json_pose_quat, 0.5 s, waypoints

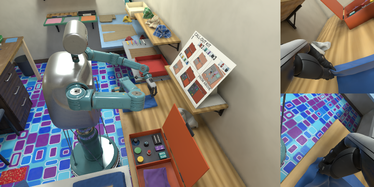R 324 39 72, -1 -23 -97, -3 97 -23, 0, tips 13 40 125, 21 46 124, 4 48 126. L 563 38 71, 0 -31 -95, -40 87 -29, 0, tips 12 -44 125, 22 -49 125, 3 -46 125. Base. Camera 234 -949 1012, 17 73 -66, 97 -23 0
{"right": {"position": [0.324, 0.039, 0.072], "rotation": [0.005, 0.014, -0.993, 0.115], "gripper": 0.000, "thumb": [0.013, 0.040, 0.125], "index": [0.021, 0.046, 0.124], "middle": [0.004, 0.048, 0.126]}, "left": {"position": [0.563, 0.038, 0.071], "rotation": [0.032, 0.203, -0.966, 0.155], "gripper": 0.000, "thumb": [0.012, -0.044, 0.125], "index": [0.022, -0.049, 0.125], "middle": [0.003, -0.046, 0.125]}, "base": [0.000, 0.000, 0.000]}

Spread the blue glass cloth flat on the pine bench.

{"right": {"position": [0.324, 0.080, 0.038], "rotation": [0.005, 0.014, -0.987, 0.162], "thumb": [0.019, 0.070, 0.111], "index": [0.018, 0.029, 0.115], "middle": [0.005, 0.037, 0.120]}, "left": {"position": [0.563, 0.079, 0.036], "rotation": [0.038, 0.187, -0.962, 0.197], "thumb": [0.019, -0.076, 0.110], "index": [0.018, -0.028, 0.115], "middle": [0.005, -0.038, 0.120]}}
